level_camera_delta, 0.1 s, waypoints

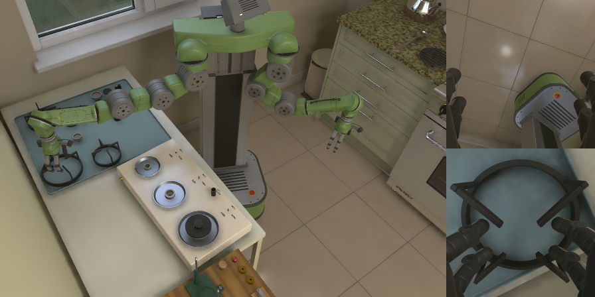R -665 1369 1105, 0 100 0, 2 0 -100, 68, tips 18 -42 146, 18 42 147, -18 41 147, -18 -42 146. L 629 1485 1377, 0 100 1, -61 1 -79, 126, tips 18 74 147, 18 -74 147, -18 -74 147, -18 74 147. Base. Camera 2235, 2 75 66, 100 -3 0

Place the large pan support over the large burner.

R499500500500499500478t500513500i500488500m500488500r500512500 L500500500499501499500 B500500500
